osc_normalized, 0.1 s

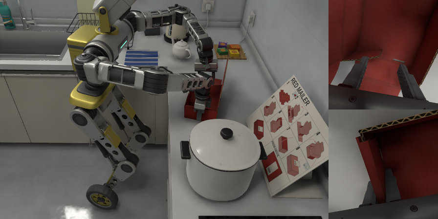R 495 -53 18, 1 0 -100, 0 100 0, 9. L 492 156 83, 14 -1 -99, -99 -1 -14, 55. Base. Camera 573 -1060 896, -18 74 -64, 97 26 2

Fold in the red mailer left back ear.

[0.000, 0.000, 0.000, 0.000, 0.000, 0.000, 0.88, -0.103, 0.056, 0.029, -0.005, 0.041, 0.001, 0.01, 0.000, 0.000, 0.000]
